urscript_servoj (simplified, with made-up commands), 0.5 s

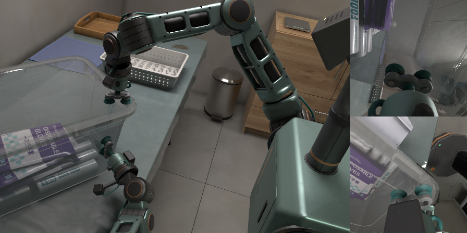R joints 140 12 41 83 63 -52 43, 571 -180 256, -1 -1 -100, -94 -34 1, 0. L joints 74 12 67 100 -56 43 -36, 583 -120 143, 80 -59 15, -12 9 99, 0. Torso joints 539. Camera 289 591 817, 11 -81 -58, -96 -24 15
right: servoj([2.4420, 0.2070, 0.7193, 1.4571, 1.0944, -0.9143, 0.7472])
right: rq_move(255)
left: servoj([1.2987, 0.2042, 1.1733, 1.7474, -0.9704, 0.7433, -0.6364])
left: rq_move(255)
set_torso([0.539])

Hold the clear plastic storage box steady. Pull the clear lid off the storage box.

right: servoj([2.5067, 0.1530, 0.6692, 1.3763, 1.1307, -1.0294, 0.6704])
left: servoj([1.2769, 0.1967, 1.1547, 1.7235, -0.9944, 0.7209, -0.6421])
